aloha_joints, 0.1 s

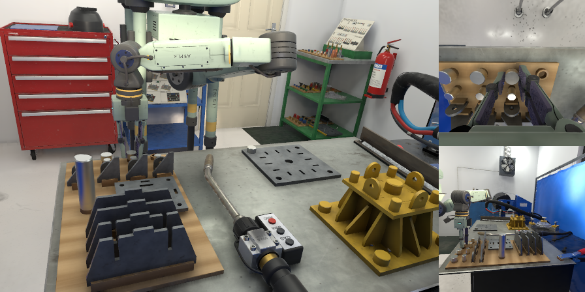R joints -28 108 80 138 71 83 70, 451 -218 49, 0 0 -100, 1 100 0, 27. Torso joints 592. Base. Camera 1265 -314 432, -84 36 -40, 36 93 8
[-0.491, 1.877, 1.398, 2.407, 1.240, 1.455, 1.226, 0.22, 0.592, 0.000, 0.000, 0.000]

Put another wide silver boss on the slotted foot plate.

[-0.495, 1.883, 1.380, 2.403, 1.223, 1.464, 1.230, 0.00, 0.592, 0.000, 0.000, 0.000]
